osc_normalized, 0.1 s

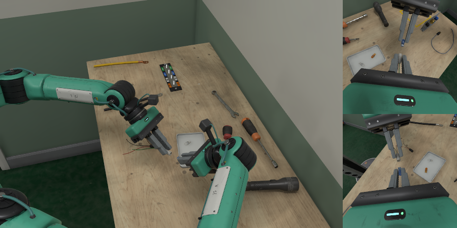R 514 -445 140, 11 76 -64, 99 -14 0, 9. L 523 -376 137, -4 -74 -67, -100 6 0, 12. Camera -75 -743 944, 63 36 -69, 49 -87 -1

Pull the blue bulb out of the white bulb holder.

[0.001, -0.007, -0.044, -0.013, 0.005, 0.020, 1.00, -0.008, -0.004, -0.046, 0.001, 0.005, 0.101, 1.00]
